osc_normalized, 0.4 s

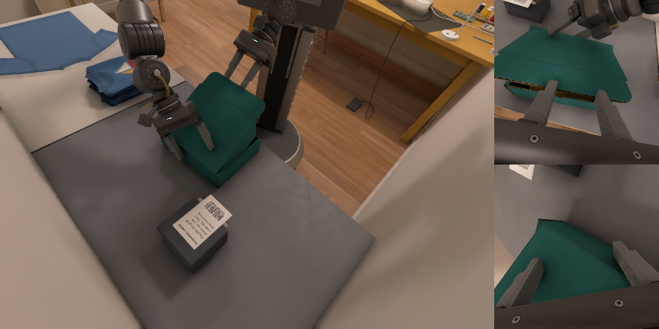R 679 -65 78, 23 61 -76, 30 -79 -54, 91. L 472 -34 184, 72 -25 -65, -32 -95 0, 50. Base. Camera 1035 168 625, -56 -13 -82, -36 93 10

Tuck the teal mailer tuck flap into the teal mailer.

[0.000, 0.000, 0.000, 0.000, 0.000, 0.000, -0.66, -0.013, 0.003, -0.068, 0.000, 0.000, 0.000, 0.09, 0.000, 0.000, 0.000]
